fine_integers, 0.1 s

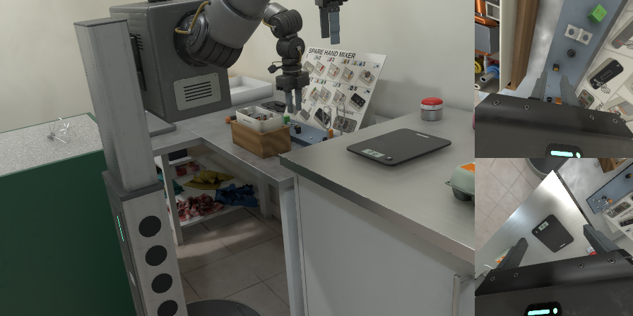R 380 -260 400, 0 0 -100, 46 89 0, 110. L 505 113 115, -1 0 -100, 99 10 -1, 27. Base. Camera -366 -1213 568, 40 84 -36, 88 -47 -12
38016,-25961,39954,7367,30503,-39,11000,50476,11251,11519,-21000,-23224,52,2665,0,0,0

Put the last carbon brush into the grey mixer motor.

38017,-25953,39950,7369,30511,-34,11000,51072,11053,9111,-21010,-23373,-32,2665,3,0,0
